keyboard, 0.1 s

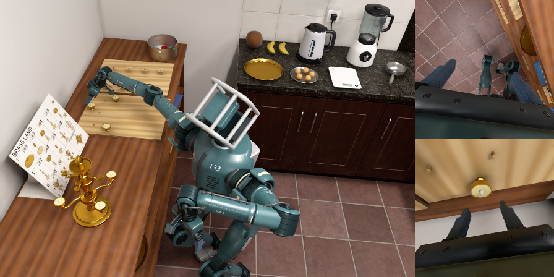R -598 1327 1705, -54 84 2, -3 1 -100, 58. L -20 1143 737, 0 100 0, -63 0 78, 110. Base. Camera 1407, 3 68 73, 100 -4 0

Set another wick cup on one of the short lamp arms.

R> d4 f13
